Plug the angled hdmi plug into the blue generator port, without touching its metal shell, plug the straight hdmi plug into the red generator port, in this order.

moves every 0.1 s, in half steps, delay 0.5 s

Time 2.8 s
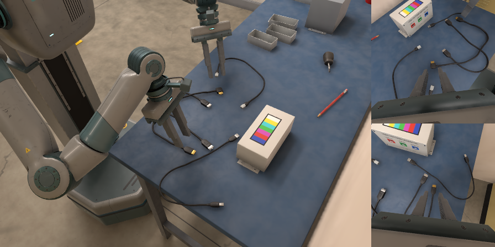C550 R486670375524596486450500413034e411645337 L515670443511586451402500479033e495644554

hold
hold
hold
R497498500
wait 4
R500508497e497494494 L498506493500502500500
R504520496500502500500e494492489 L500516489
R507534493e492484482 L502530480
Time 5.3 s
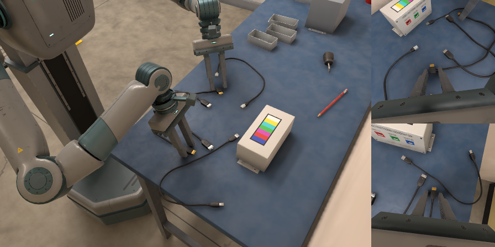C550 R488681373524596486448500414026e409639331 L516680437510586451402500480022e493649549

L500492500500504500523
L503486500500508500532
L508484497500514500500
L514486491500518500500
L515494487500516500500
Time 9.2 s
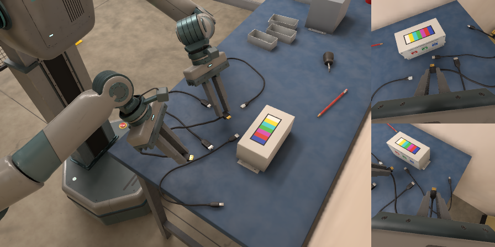C550 R487660353549587490479500402019e389619309 L517670393535586464428501431021e503649496

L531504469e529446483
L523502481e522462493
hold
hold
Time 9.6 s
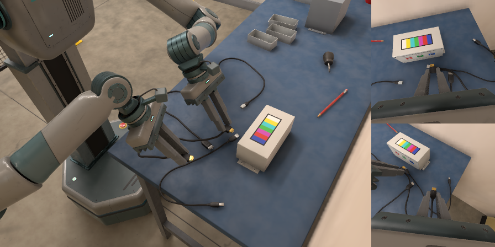C550 R487660352549587490479500402019e388619309 L519671382541586470439501421021e506641482

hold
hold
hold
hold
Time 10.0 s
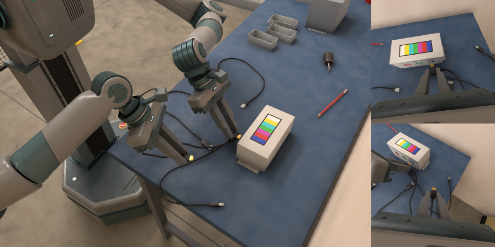C550 R487660353549587490479500402019e388619309 L522671379541586470440501420021e510634480

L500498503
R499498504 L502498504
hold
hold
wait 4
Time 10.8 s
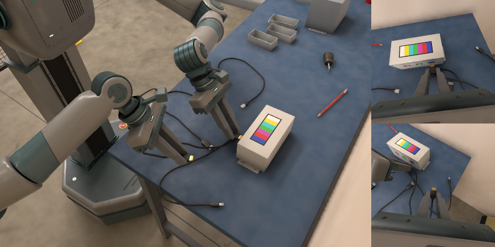C550 R487659353549587490479500402019e388619309 L523671379541586470440501420021e511634481

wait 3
L499498501502500504500
L500500500505500507500
L500500500506498511500
L503500500506498511500
L500500500506498508500
hold
L499498501
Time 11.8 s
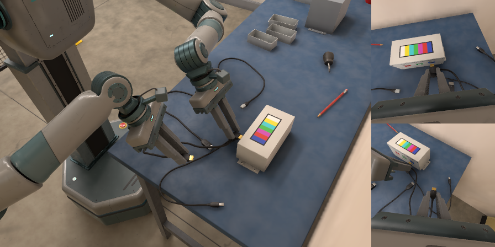C550 R487660353549587490479500402019e388619309 L523671379540587470440501420021e511634480

hold
hold
L501498501500500503500
L503498500502500504500
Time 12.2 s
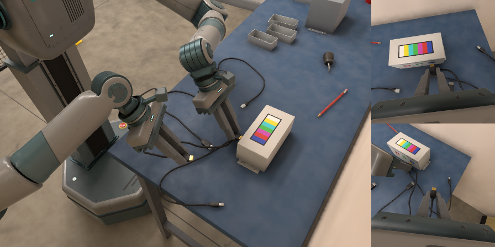C550 R487660353549587490479500402019e388619309 L523672379536590474440500420021e511633478

L506496497503500506500
L507496495
L507496495
L507498495
L506498497
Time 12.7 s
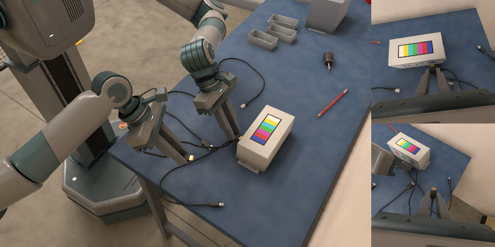C550 R487660353549587490479500402019e388619309 L524672379535590474440500420021e511632478

hold
hold
hold
hold
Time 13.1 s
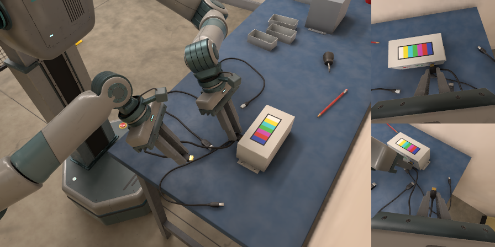C550 R487660353549587490479500402019e388619309 L525672378533591476440500420021e511631476

L504498496
L507498495
L510498493
L512500490
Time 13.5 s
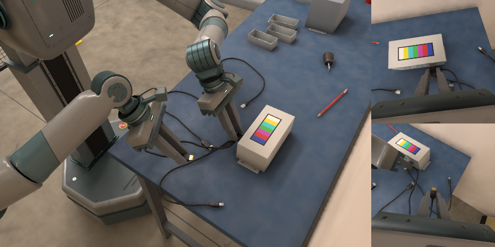C550 R487659353549587490479500402019e388619309 L525672378533591476440500420021e511631476

L514500488497500497500
L515500487496500496500
hold
hold
L506498497
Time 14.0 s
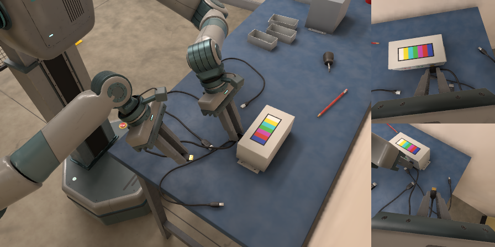C550 R487659353549587490479500402019e388619309 L525672377532592477440501420021e511630475

L501498499497500497500
L497498503
L494498503497500500500
L493498505
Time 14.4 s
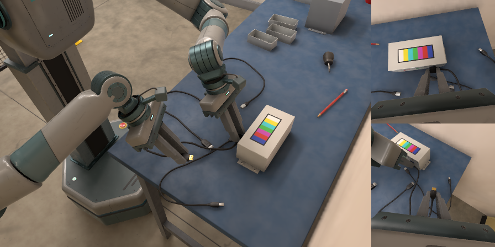C550 R487659353549587490479500402019e389619309 L526672377533592476440501420021e511630475

hold
hold
R497496503 L494496503
hold
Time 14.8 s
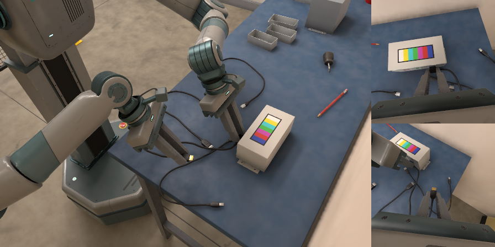C550 R487660353549587490479500402019e388619309 L526672377533591476440500420021e511631475

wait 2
L494496503500500500513
L496498504
L500498503
hold
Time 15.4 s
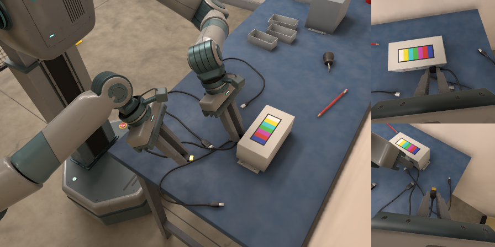C550 R487660353549587490479500402019e388619309 L526672377533591475441500420021e511631476

L501498501
L496486504
R500498506 L491470510
R508498515501502501500 L486448525500502500500e523462510
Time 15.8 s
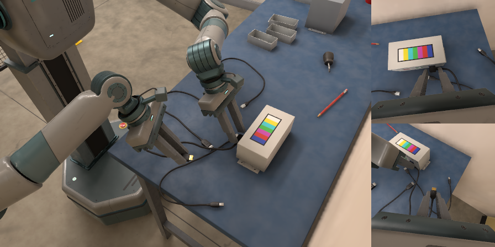C550 R487659353549587490479500402019e388619309 L526672377533591475440500420034e511631476

R520498529502506504500 L486434539e534448528
R538500551502512507500 L506438568497510497500
R556500573503516508500 L525454594496518496500
R572500593503522511500 L547472614493524493500
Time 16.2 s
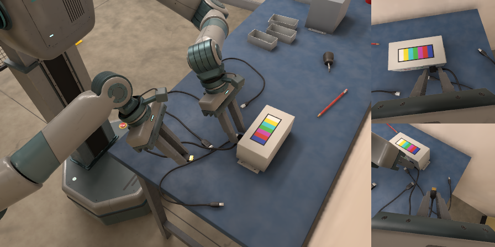C550 R487659353549587490479500402019e388619309 L525670377533591475440500420034e511630476

R584500607505526513500 L558486623491526495500
R588500614506528514500 L562492628491528495500
R590502618506528514500 L562494628491528495500
R589500619506528514500e642478611 L562494628493528493500
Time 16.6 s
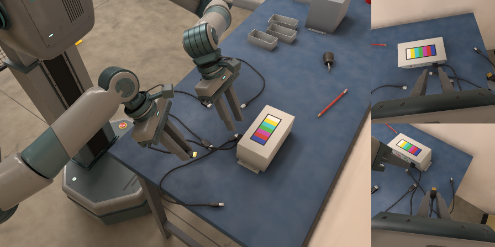C550 R491660358546588489474501403019e398620313 L525662385534590473437500422034e517624484

R589502619506528514500e635460613 L562494628491528492500e483490666
R589500619506528514500 L564494626491526492500
R590504615508528512500 L561496623491526492500
R589518595506524511500 L556496614493524493500
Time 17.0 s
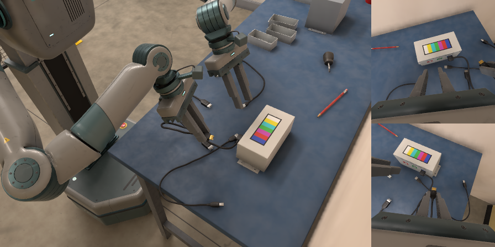C550 R505660374537592486461502408019e421622328 L535660404532588464427499432034e520622510

R588536567505520507500 L550494600493522493500
R578552528504514504500 L537494578494518495500
R565558494 L527496557496512496500
R550550475 L516496533
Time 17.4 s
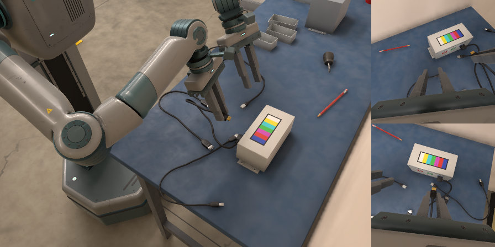C550 R519661393527595484447501415019e441616346 L545660423529585456418499443034e517620536

R538536470500500497500
R523518478 L500498506500502500500
R512508487
hold
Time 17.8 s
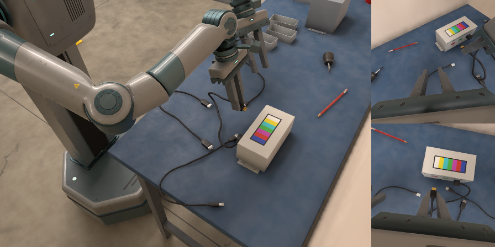C550 R533669400521596484439500420019e450615361 L552659438527582450412500453034e512616552

R500498497
hold
hold
hold
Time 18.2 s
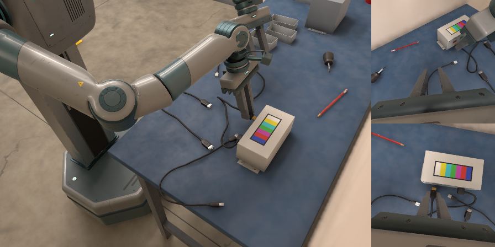C550 R537673397522596484440500420019e451616363 L553659439526582449412500453034e511615554

hold
R496498496 L496496496
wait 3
R497496500 L496498499
hold
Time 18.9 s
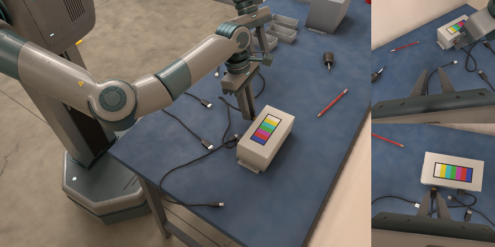C550 R537672397522596483440500420019e450616363 L553659439526582449411500454034e511615554

hold
hold
hold
hold
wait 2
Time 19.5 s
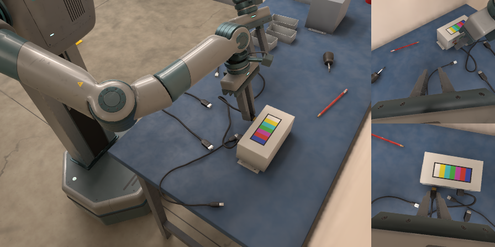C550 R537672396522596483440500420019e450616362 L553659439526582449411500454034e511615554

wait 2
R497498500498500496500
R499498499495500493500
R499498499494500489500
R500498497492500488500
R499498499491500486500
R498498496489502485500
R499498499490500488500
R500498497491502489500
hold
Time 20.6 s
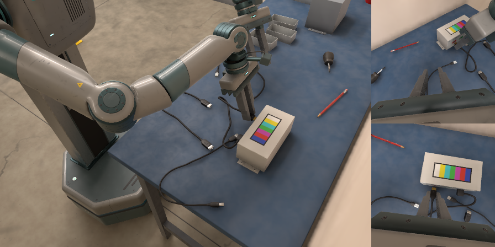C550 R537672396526595481440501420019e449617361 L553659439526582449411500454034e511615554

hold
hold
hold
hold
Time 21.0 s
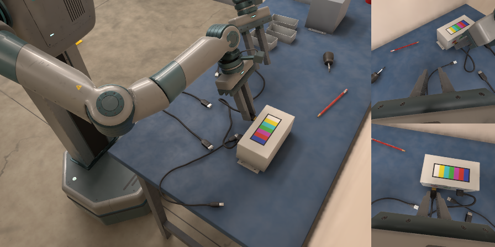C550 R537672396532592476440501420019e449618360 L553659439526582449411500454034e511615554

R500498497
R504500493
R508500491
R508498491
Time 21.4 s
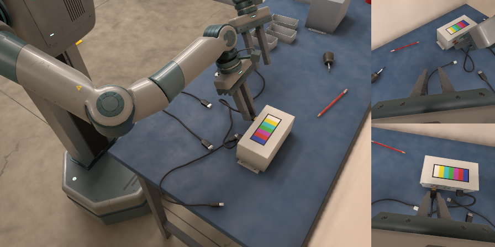C550 R538672396534591474439500421019e448618360 L553659439526582449411500454034e511615554

hold
hold
hold
hold
hold
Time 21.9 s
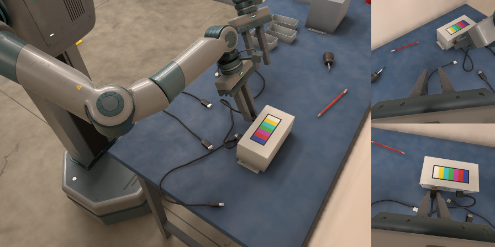C550 R539673395534591475439500421019e449618360 L553659439526582449411500454034e511615554

R503498494497500500500
R504498493494500500500
R504498493492500503500
hold
R503498494499500499500
R503498494507500493500
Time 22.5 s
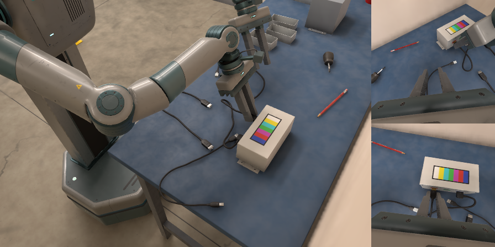C550 R539673395533591475439500421019e449617361 L552659439526582449411500454034e511615554

R504498496512500490500
R503498494514500488500
R503496494508500491500
R503496494503500494500
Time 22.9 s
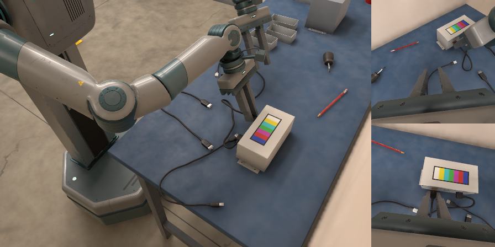C550 R539673395531591472439496421019e450616362 L552659439526582449411500454034e511615554

R503496494496502499500
R503496494494502500500
R503496494493502502500
hold
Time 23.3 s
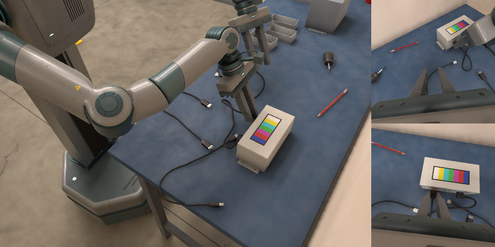C550 R539673395535591477440503420019e448618359 L552659439526582449411500454034e511615554

hold
hold
hold
R504496493
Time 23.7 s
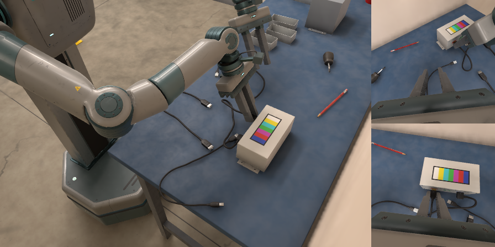C550 R539673395534591475439501421019e448618360 L553659439526582449411500454034e511615554

R507496493
R509498490
R511498488498500496500 L499498499
R514498485
R514498485497500494500
R514498485
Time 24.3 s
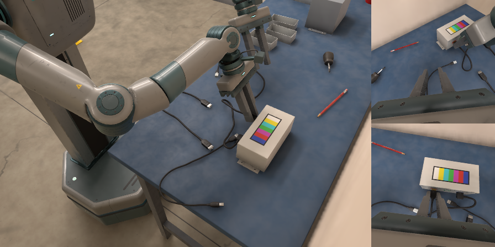C550 R539673395533591475439500421019e449617361 L552659439526582449411500454034e512615554

hold
R504498493
R500496497
R497496500500500497500
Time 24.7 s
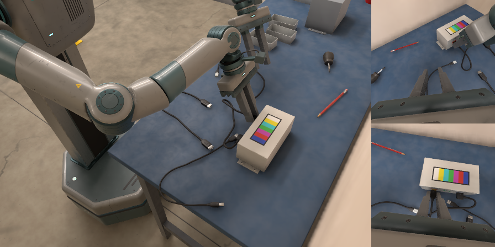C550 R540673394533591475439501421019e449617361 L552659439526582449411500453034e511615554

R493496502
hold
hold
R493496502500500500500
hold
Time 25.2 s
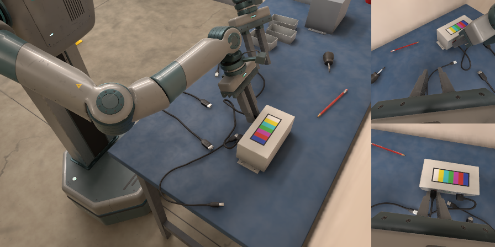C550 R540673394534591475439501421019e449617361 L553659438526582449411499454034e512615554

hold
hold
R494496500500500500515
R496496499
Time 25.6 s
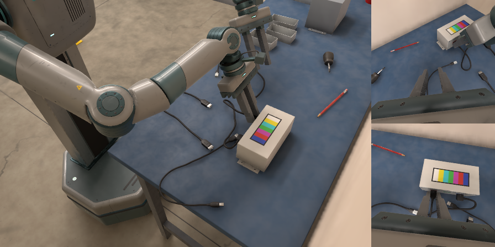C550 R540673394535590475439501420019e449617360 L553659438526582449411500454034e512615554

hold
R499498499
R496488502
R489476506
R481454512
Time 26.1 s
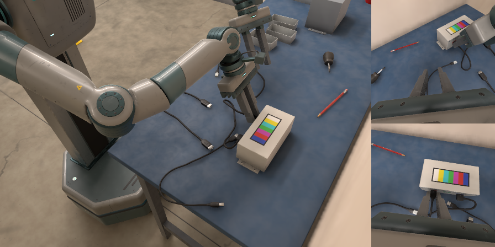C550 R540673394535590475440501420034e449617360 L553659439526582449411500454034e511615554

R474436517
R468418523
R464410524
R464410524e515444492
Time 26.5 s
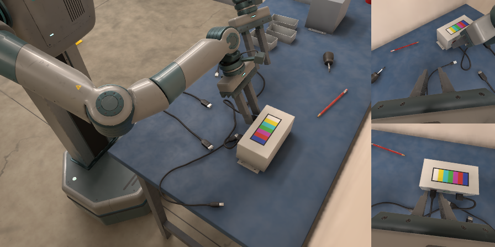C550 R540672394535590475439501420034e449617360 L553659439526582449411500454034e511615554

R467416521e515434489
R471432517
R477448514
R485468508
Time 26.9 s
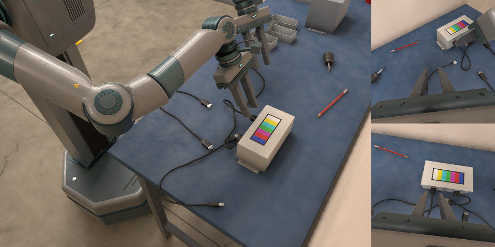C550 R536663397535590475440501420034e449613358 L553659438526582449411500454034e511615554

hold
hold
hold
hold
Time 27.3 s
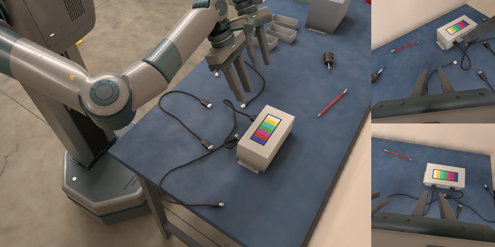C550 R532650400535590475440501420034e451604356 L553659439526582449411500454034e512615554

hold
hold
hold
hold
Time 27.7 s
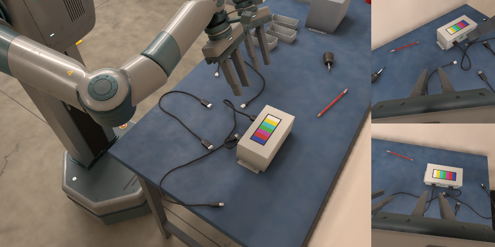C550 R531648401535590475439501420034e451603356 L553659439526582449411500454034e512615554

hold
hold
hold
hold
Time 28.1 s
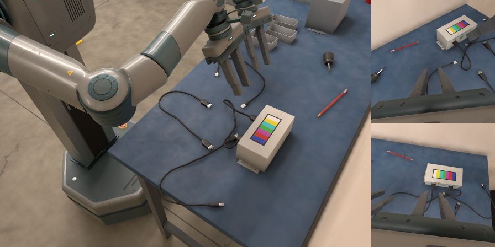C550 R531648401535590475439501420034e451603356 L553659439526582449411500454034e512615554

hold
hold
hold
hold
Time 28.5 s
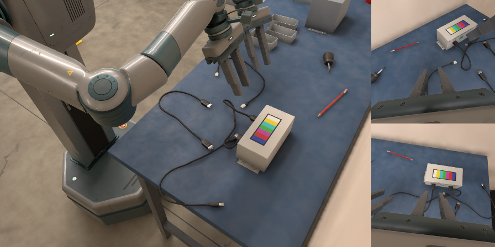C550 R531648401535590475439501420034e451603356 L553659439526582449411500454034e512615554

done
